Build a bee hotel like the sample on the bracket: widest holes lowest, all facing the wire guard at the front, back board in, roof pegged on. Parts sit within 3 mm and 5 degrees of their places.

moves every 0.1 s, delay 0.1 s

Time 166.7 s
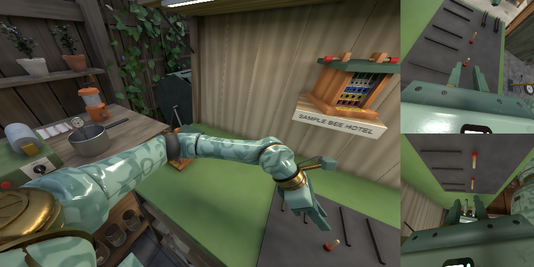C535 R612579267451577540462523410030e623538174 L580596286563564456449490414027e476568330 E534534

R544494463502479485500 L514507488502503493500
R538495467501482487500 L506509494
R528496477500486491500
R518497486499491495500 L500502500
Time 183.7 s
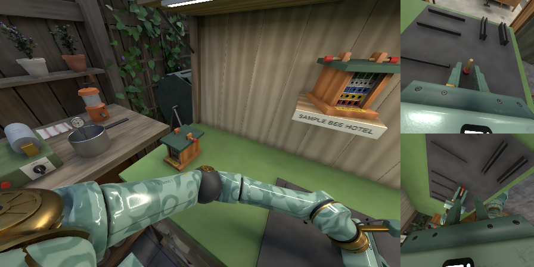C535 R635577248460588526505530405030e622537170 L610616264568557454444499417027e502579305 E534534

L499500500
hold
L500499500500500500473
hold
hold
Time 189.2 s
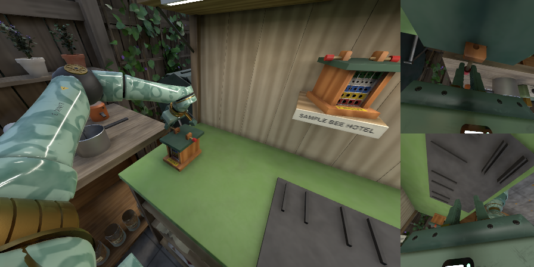C535 R635576248460588526505530405030e622536170 L460588390454582535439499421014e427523333 E534534

L502504498500499500500
hold
hold
L500500499
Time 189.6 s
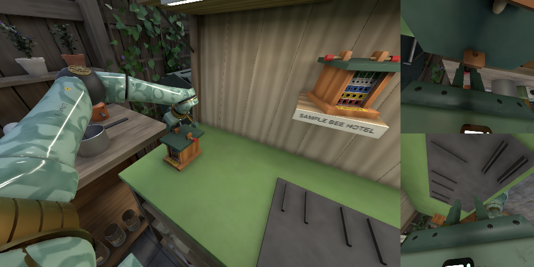C535 R635576248460588526505530405030e622536170 L461590389454582534440499420014e428523334 E534534

hold
L500500500500500500509
L501499499
L502499498
L503499497
L504500496501501500509
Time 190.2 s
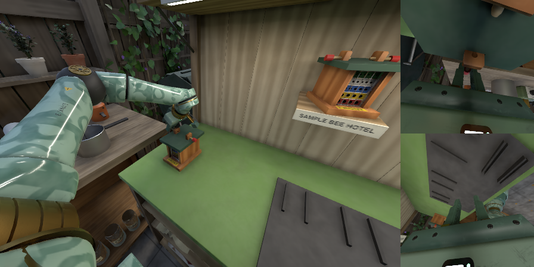C535 R635576248460588526505530405030e622536170 L462590388454582534440499420015e428523334 E534534

L504500496501501501500
L503499497
hold
hold
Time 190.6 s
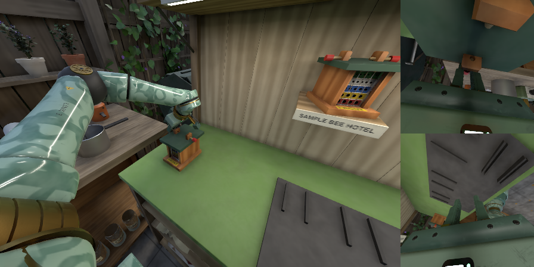C535 R635576248460588526505530405030e622536170 L464590387453581535439499421015e429523334 E534534

hold
L499500500500500500510
L500500500500500500509
hold
hold
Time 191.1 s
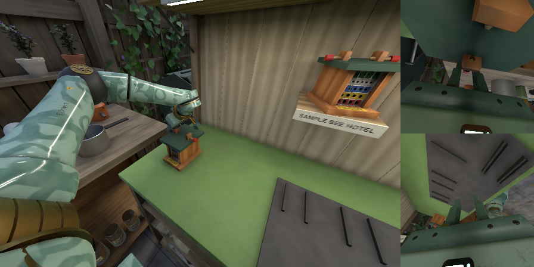C535 R635576248460588526505530405030e622536170 L464590387453581535439499421025e429523334 E534534

L499499499500500499500
L498500500499500497500
L497500501496500494500
L496501503493500491500
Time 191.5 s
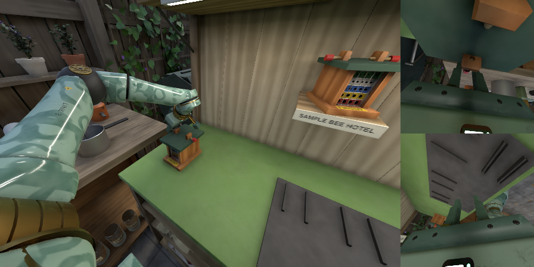C535 R635576248460588526505530405030e622536170 L463590387455582535439500421024e428523334 E534534

L495502504490500488500
L494502504488500485500
L493501504487500482500
L493501504487500482500
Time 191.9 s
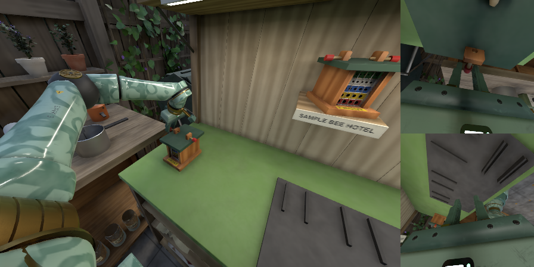C535 R635576248460588526505530405030e622536170 L462591389469592522439499421024e422526333 E534534

L494501504488500483500
L495500504490500485500
L496499503492500489500
L497499501495500493500
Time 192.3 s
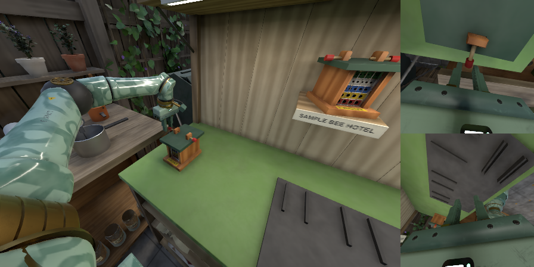C535 R635576248460588526505530405030e622536170 L459591391493600505439500421024e418530332 E534534

L499500500497501496500
hold
hold
hold
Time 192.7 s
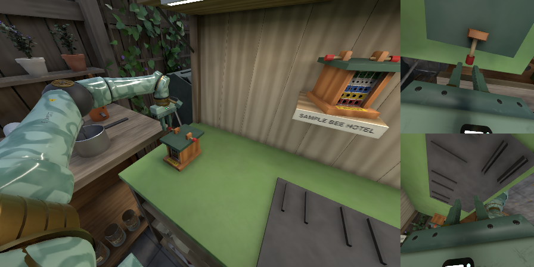C535 R635576248460588526505530405030e622536170 L459591391500600499438500422024e418531332 E534534

L499499500501499500476
hold
L499499500500500500500
hold
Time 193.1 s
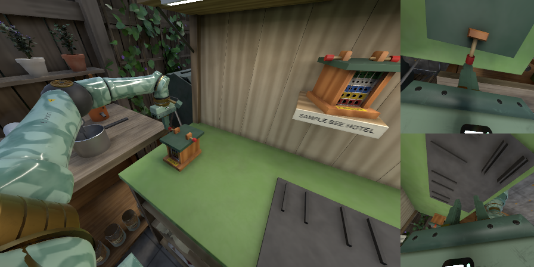C535 R635576248460588526505530405030e622536170 L459591391500600500439500421000e417531332 E534534

L501500499
L502500497
L504499496
L504498496
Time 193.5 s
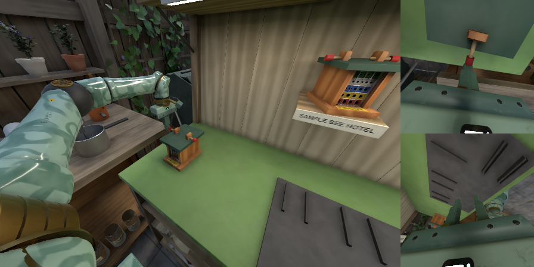C535 R635576248460588526505530405030e622536170 L459591390500600500438500421000e417531332 E534534

L505498496
L505499496
L505499496
L504499496
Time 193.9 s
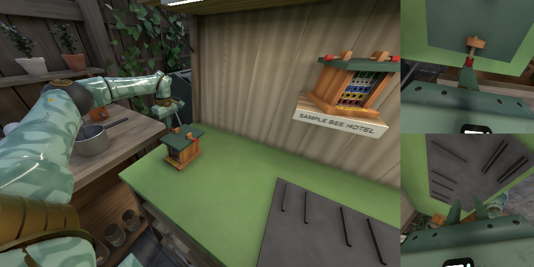C535 R635576248460588526505530405030e622536170 L461591389500600500438500421000e417530332 E534534

hold
L501499499
hold
hold
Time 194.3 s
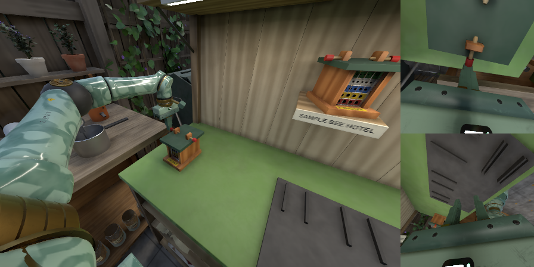C535 R635576248460588526505530405030e622536170 L462590388500600500438500421000e417530332 E534534

hold
R500499500500499500530 L499500499500499500540
L499500499500499500540
L500499500500500500540
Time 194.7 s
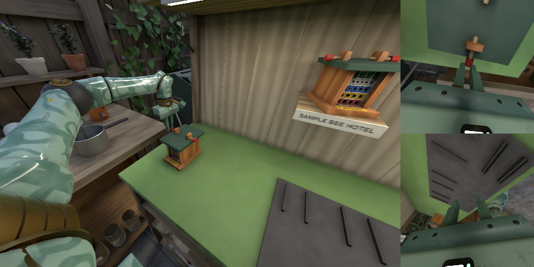C535 R635576248460588526505530405054e622535170 L462590388500600500439500421027e417530332 E534534

R499500499 L500499500500500500520
hold
hold
L497500501
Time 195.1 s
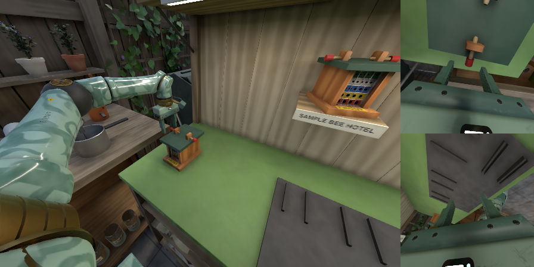C535 R635576248460588526505530405060e622535170 L462590388500600500439500421060e417530332 E534534

L493499504
L489497503
L485492499500501500500
L478486493
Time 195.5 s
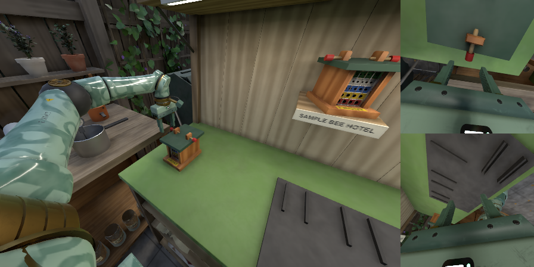C535 R635576248460588526505530405060e622535170 L459590389500600499439500421060e417530331 E534534

L469478487
L464475484
L465475484
L471480487
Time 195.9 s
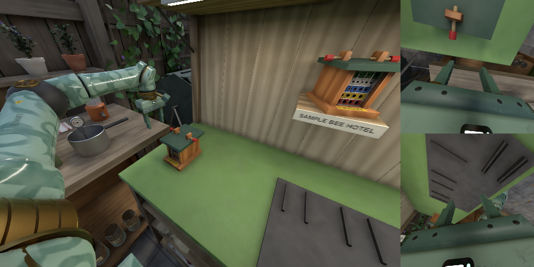C535 R635576248460588526505530405060e622535170 L446581384500600500438500421060e406529326 E534534

L481486491
L489492495
hold
hold
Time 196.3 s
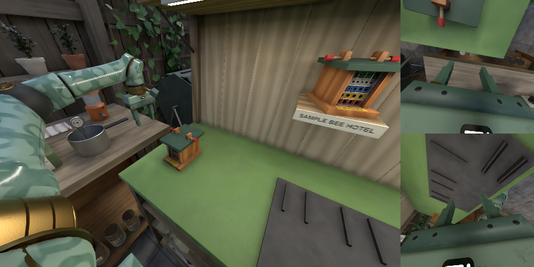C535 R635576248460588526505530405060e622535170 L439575381500600500438500421060e400530321 E534534

hold
hold
hold
hold
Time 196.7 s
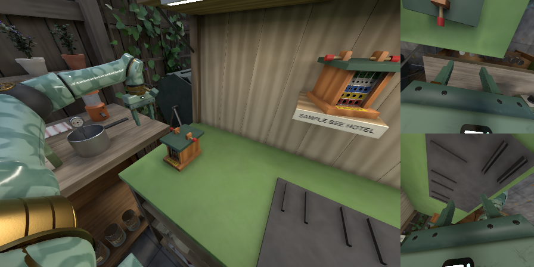C535 R635576248460588526505530405060e622535170 L439575381500600500438500421060e400530321 E534534

hold
hold
hold
hold
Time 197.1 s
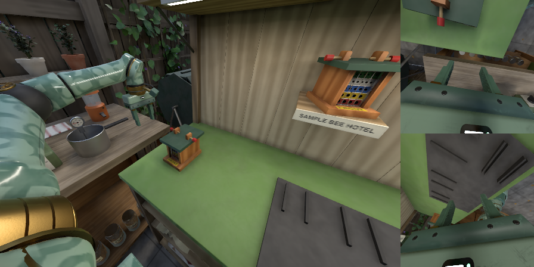C535 R635576248460588526506530405060e622535170 L439575381500600500438500421060e400530321 E534534

done
